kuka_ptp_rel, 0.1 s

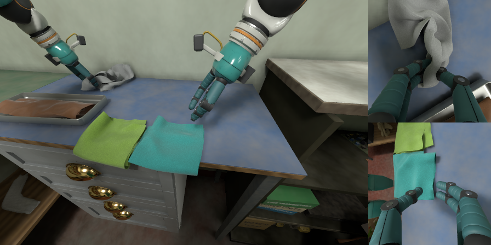R joints 122 20 -147 85 29 36 172, 448 21 879, -15 48 -87, 99 1 -16, 26, tips 0 -22 145, 12 21 146, -12 21 147. L joints 82 64 -102 56 -53 44 -125, 614 426 852, 33 -18 -93, -50 -87 -1, 0, tips 0 10 146, 12 -4 146, -12 -4 147. Torso joints 487. Base. Head 9 40. Camera 192 13 1054, 76 11 -64, 15 -99 0

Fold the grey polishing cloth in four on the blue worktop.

R: PTP_REL {A1 -0.06, A2 0.77, A3 0.32, A4 0.76, A5 0.27, A6 -0.52, A7 -0.38}
R: GRIP(26.0)
L: PTP_REL {A1 0.44, A2 0.58, A3 0.28, A4 0.56, A5 0.16, A6 0.46, A7 0.11}
